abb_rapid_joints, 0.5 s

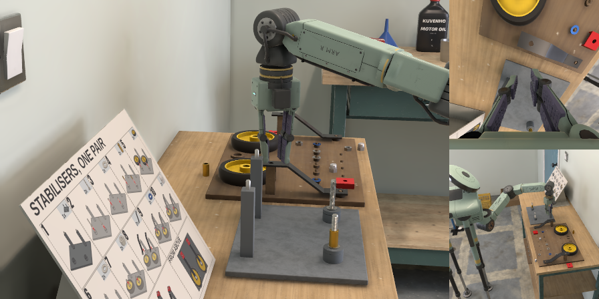R joints -47 110 81 80 72 102 40, 782 47 124, 0 0 -100, -97 -24 0, 25. Torso joints 579. Base. Camera 859 1385 551, 2 -95 -30, -100 -2 0
MoveAbsJ [-47.3,109.5,80.7,79.7,72.0,102.4,40.2], vmax, fine, tool0;
g_MoveTo 24.8;
Set_torso [579.4];
Set_base [0.0,0.0,0.0];

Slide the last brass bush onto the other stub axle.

MoveAbsJ [-26.1,108.3,86.4,66.5,74.5,100.3,33.7], vmax, fine, tool0;
